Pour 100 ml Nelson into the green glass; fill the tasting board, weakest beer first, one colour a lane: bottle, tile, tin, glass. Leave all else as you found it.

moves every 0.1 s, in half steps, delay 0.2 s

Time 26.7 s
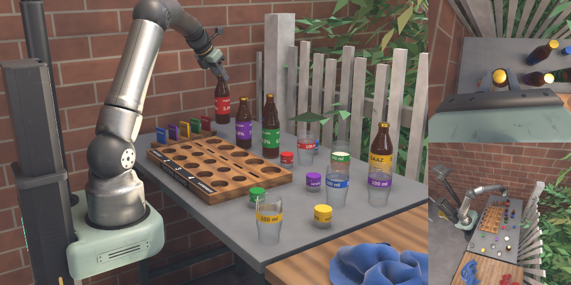C518 R505575654546582534560500420030e456513548

R468512401500514500500
R474512419
R481514441498504499500
R490516466
R496518490
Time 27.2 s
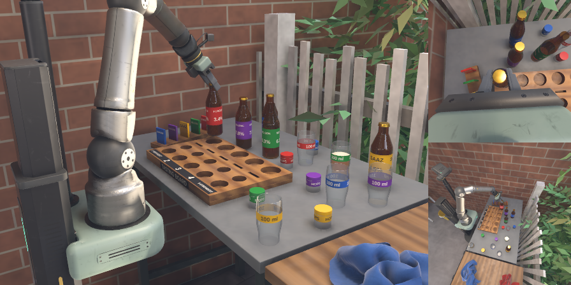C518 R497578627550582529550500413030e445501528

R498514499
hold
hold
hold
hold
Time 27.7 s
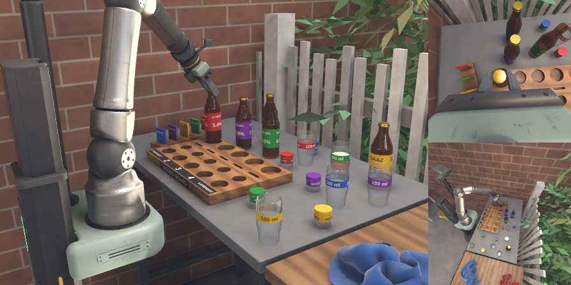C518 R496582624550582528549499413030e443501526

R500498500
R500502500
R500506500
R500508500
R500508500
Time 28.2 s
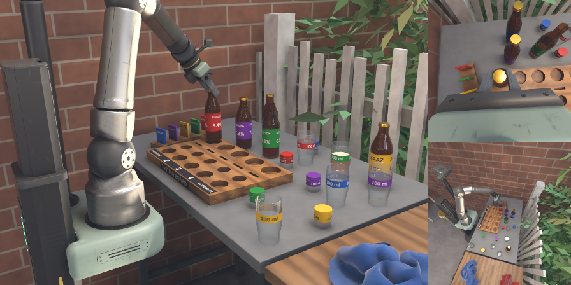C518 R496582624551582528549499413030e444501526

R500506500
R498506499
R498508499
R500508500
R500506500
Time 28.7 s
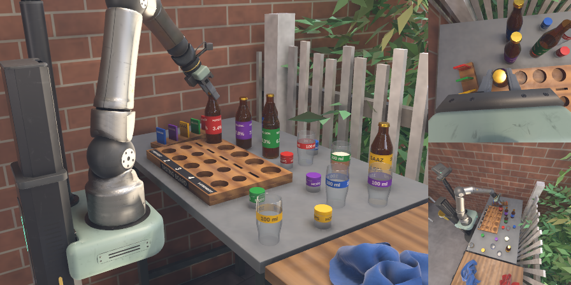C518 R496585624550582528549499413030e444501527

R498506499
R498506499
R500506500
hold
hold
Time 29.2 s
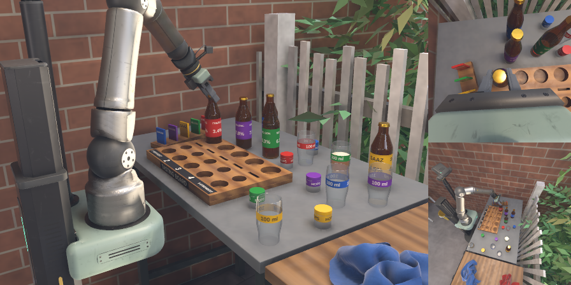C518 R496587624551582528549499413030e444501528

hold
R500500500500500500510
R500500500500500500509
hold
hold
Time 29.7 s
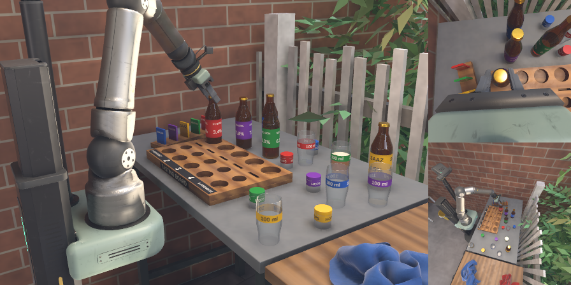C518 R496588624551582528549499413040e445501529

hold
R501500498
R501490498
R500474500
R499464502
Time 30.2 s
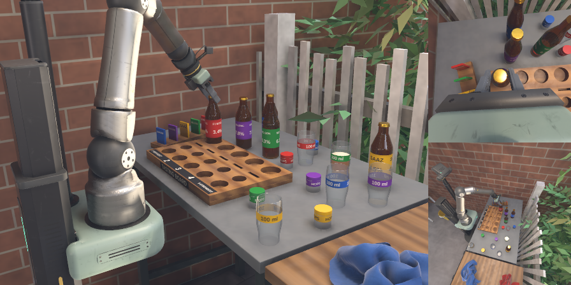C518 R496588624551582528549499413039e444501528

R499460504
R494468519499500502500
R492480548499498504500
R488502575498494506505
R482522588495488507500
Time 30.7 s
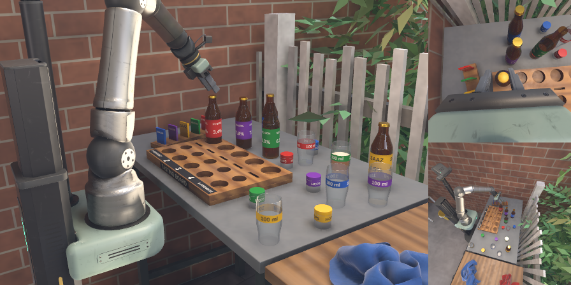C518 R495579627550582528549500413039e444501527

R481538591494484509514
R484552588494484509500
R486562585494484509508
R485566580494486510500
R486564572494488509500
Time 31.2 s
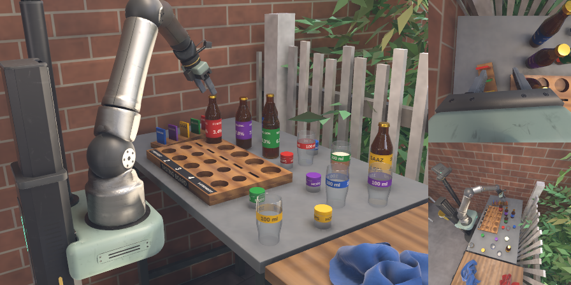C518 R491586648541587529558499419058e452510546

R487562566496488505500
R489554549497492503500
R496540526
R499522508
R499508502
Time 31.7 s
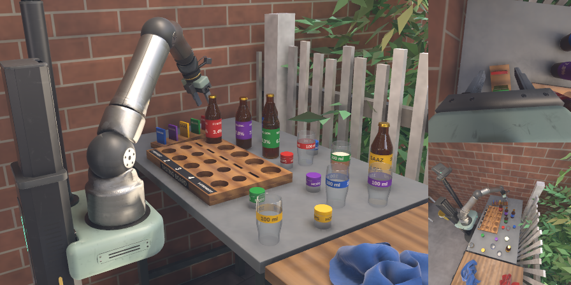C518 R488604668532591527567499426066e458526564

hold
R500500500
hold
hold
R500512500502500501500
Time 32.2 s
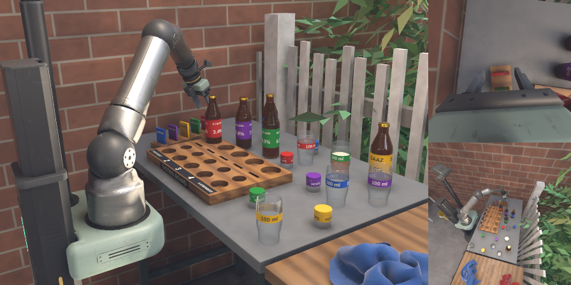C518 R488606668532591528567499426066e458528566

R500526500501498503500
R501536498
R500540500
R500538500e508512507
R500534500
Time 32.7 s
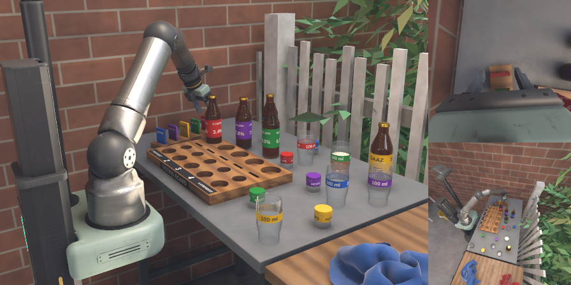C518 R488612668531591528568500426066e459529567

R500528500
R498520499
R500510500
hold
hold
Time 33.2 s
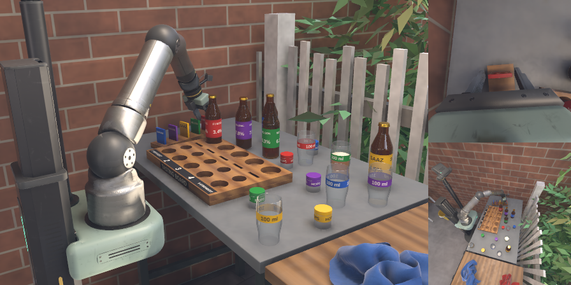C518 R488620668531591529568500426066e460531569

R500500500500500500475
hold
hold
hold
hold
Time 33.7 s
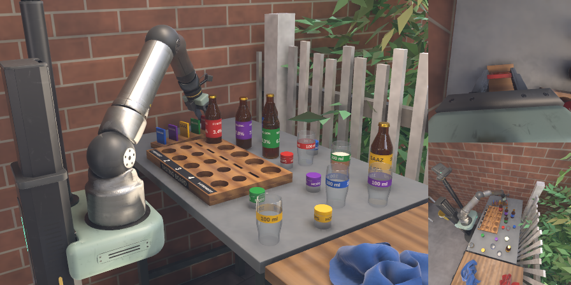C518 R488620668531591529568500426048e460531569

hold
R500486500
R501468498
R500452489
R501444477500502500500
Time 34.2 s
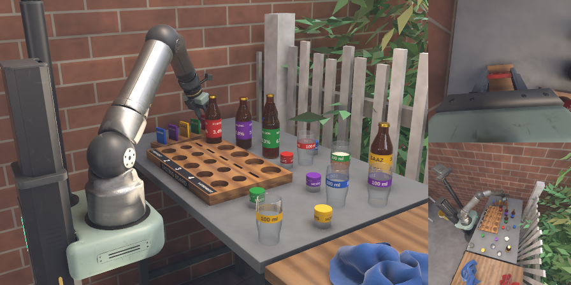C518 R488619668531591528568500426048e460531569

R500434457500506500500
R498428441500508500500
R488434428500510500500
R474450419500512500500
R461474414500512500500
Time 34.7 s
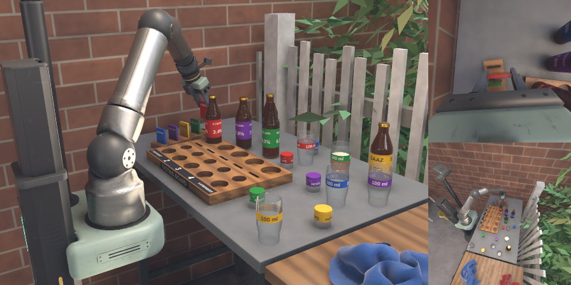C518 R487601657532590528564501423048e457520558

R454496411497512501500
R456514409497512501500
R466526407498512499500
R491538410500510500500
R515546418499510502500
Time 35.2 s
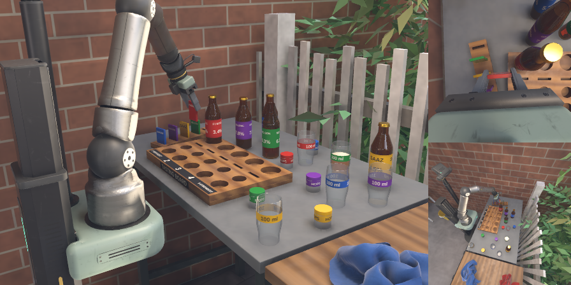C518 R476598633535590524555501417048e447506540

R531546437
R531542459500504500500
R520536478
R507528492
R500514500
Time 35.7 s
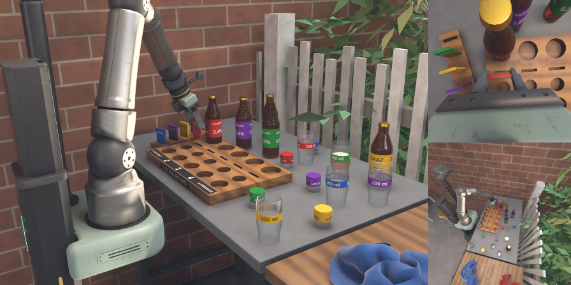C518 R481609616536591522550501413048e445502532

R500504500
hold
hold
hold
hold
